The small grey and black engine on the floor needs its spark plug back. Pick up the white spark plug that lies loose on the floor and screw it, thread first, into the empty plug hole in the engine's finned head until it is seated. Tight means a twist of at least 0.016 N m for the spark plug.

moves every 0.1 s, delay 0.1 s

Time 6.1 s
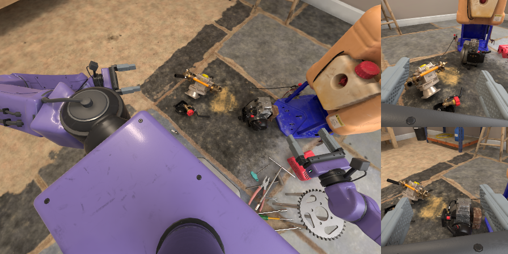C567 R593625296485520597598490517094e618560181 L444640366595514528525518405094e387568297

hold
R500502500 L500502500
R500507500e500507500 L500507500e500507500
R500514500e500515500 L500514500e500515500
R500523500e500522501 L500523500e500522501
R500530500e501527503 L500530500e500528502
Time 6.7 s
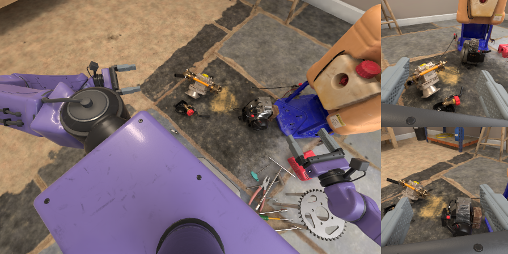C567 R593627296485520597598490517094e618563181 L444642366595514527525518405094e387571297

R500531500e501528503 L500531500e500529503
R500529500e500527501 L500529500e500527502
R500527500e500527500 L500527500e500527500
R500529500e500528500 L500528500e500528500
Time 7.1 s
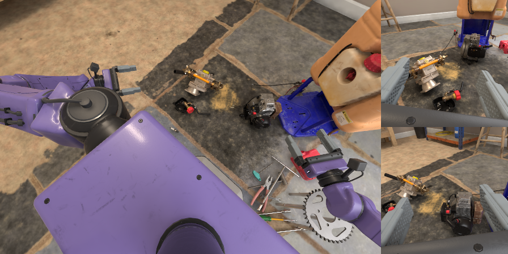C568 R595631295485520597598489518094e621566180 L445647363595514528526518405094e389575295

R500528500e500529500 L500528500e500529499
R500526500e500526500 L500526500e500526500
R500525500e500525499 L500525500e500525500
R500527500e500527500 L500527500e500526500
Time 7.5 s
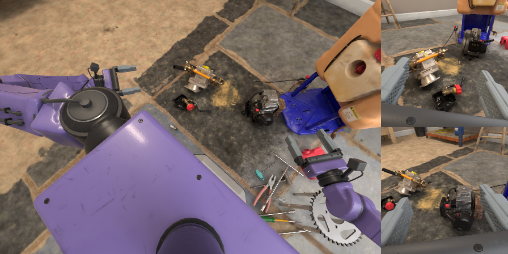C568 R593630293485520597598489517094e619565179 L443645363595514528525518405094e387574294

R500527500e500528500 L500527500e500528500
R500525500e500525500 L500525500e500526499
R500523500e500524499 L500523500e499524499
R500519500e499522497 L500519500e499521497
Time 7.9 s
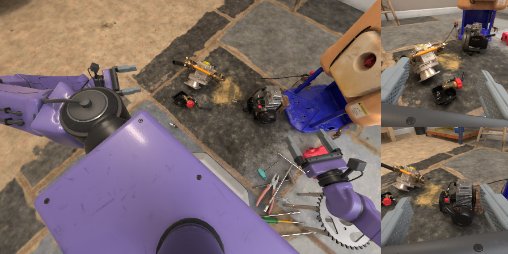C567 R594631298485520597598489517094e619565184 L444646368595514528525518405094e388574299

R500512500e499515496 L500512500e498515497
Re499509497
hold
hold
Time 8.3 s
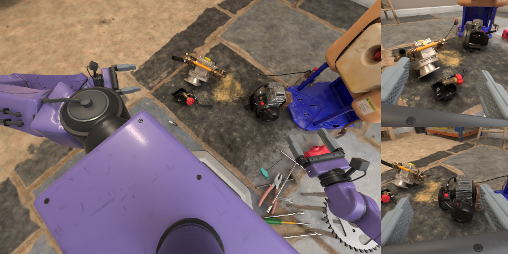C568 R595627295486520597598489516094e618561179 L446642366595514526524518405094e389570297

hold
L508510494500504503496
L516521488499508507487
L526535481499514512500
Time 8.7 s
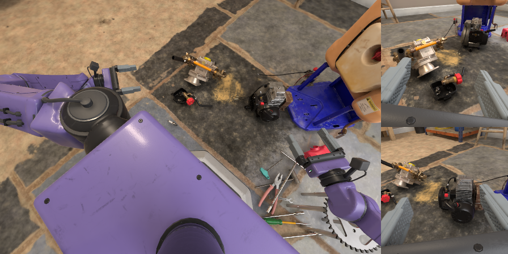C568 R595626295486520597598489516094e618561179 L449645364596518522518519403081e389570299

L532545475498519516490
L536553472498523519500
L536557470498526521490
L534560469497528522500
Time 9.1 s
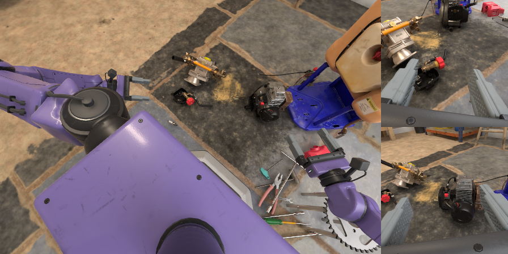C568 R595626295486520597598489516094e618561179 L460662355593537497490518402061e394570311

L531561470497530523489
L527560472497531523500
L522558475497530522494
L517550480497527519500
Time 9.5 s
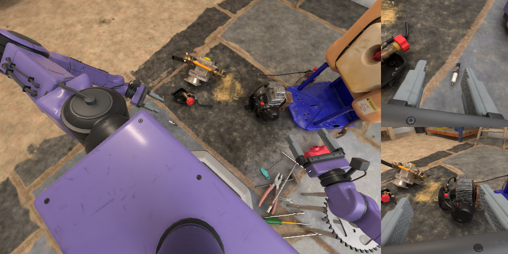C568 R595626295486520597598489516094e618561179 L468679347578555470458509410044e405574330

L511541484497522515500
L507526491498515510500
hold
L501505499
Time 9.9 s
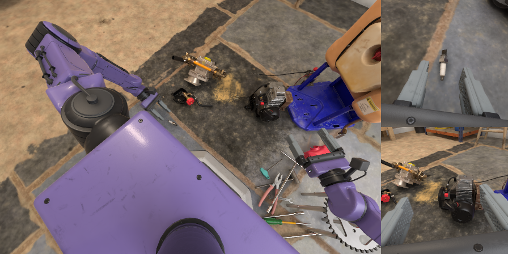C568 R595626294486520597598490516094e618561179 L471689343562564454441500420044e416578339

hold
hold
hold
L504504498500498500500
L507509495500496500495
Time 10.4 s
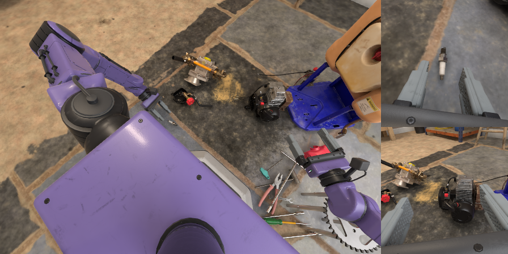C568 R595626295486520597598489516094e618561179 L471690343562564454440500420044e417578339

L510514492500495500500
L512517491500494500496
L512518492500494500500
L512517493500495500500
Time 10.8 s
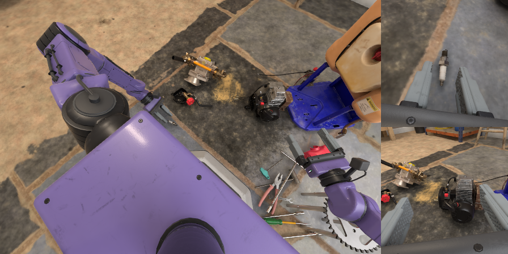C568 R595626295486520597598490516094e618561179 L475695340564564458445500416035e420581341

L509514494
L506511496
hold
L502503499
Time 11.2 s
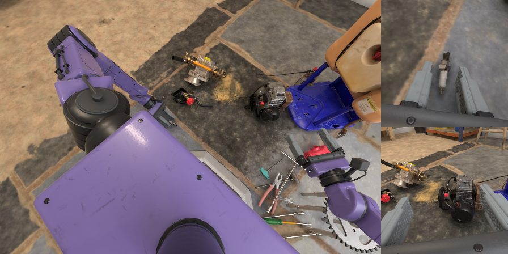C568 R595626295486520597598489516094e618561179 L477699339565564459447500415035e423584342

hold
L501500500500499500465
L500500500
hold
